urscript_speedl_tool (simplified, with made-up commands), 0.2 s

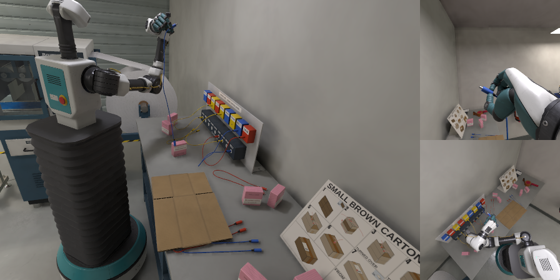R -172 68 1218, 74 37 -57, -20 -69 -70, 0, tips 17 37 104, 19 57 107, 6 44 65, -10 41 58, -20 38 54. Base. Camera 764, 4 47 88, 100 -9 0

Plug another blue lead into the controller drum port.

speedl(in_tool([0.002, 0.000, 0.008, 0.00, 0.00, 0.00]), a=5)
rq_move(255)
set_thumb([0.000, 0.000, 0.000])
set_index([0.000, 0.000, 0.000])
set_middle([0.000, 0.000, 0.000])
set_ring([0.000, 0.000, 0.000])
set_little([0.000, 0.000, 0.000])
set_base([0.192, 0.181, -0.19])
